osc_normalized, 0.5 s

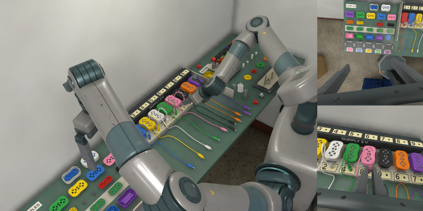R 602 -301 72, 64 -14 -76, -21 -98 0, 11. L 524 378 522, 0 0 -100, 0 -100 0, 128. Base. Camera 68 801 1264, 38 -60 -70, -88 -48 -7

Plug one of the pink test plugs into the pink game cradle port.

[-0.002, -0.002, -0.005, -0.009, -0.019, 0.000, 0.99, -0.002, -0.001, 0.001, 0.000, 0.000, 0.000, -1.00, 0.000, 0.000, 0.000]
